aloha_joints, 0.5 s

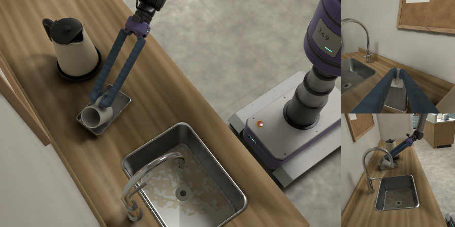R joints 37 66 95 -71 -60 -164, 950 -276 119, 84 39 -38, 44 -90 5, 13. Torso joints 362. Camera 1102 457 1383, -23 -38 -90, -82 57 -3
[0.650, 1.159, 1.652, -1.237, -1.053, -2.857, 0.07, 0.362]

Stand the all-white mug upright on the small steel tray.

[0.695, 1.170, 1.669, -1.278, -1.075, -2.865, 0.00, 0.362]
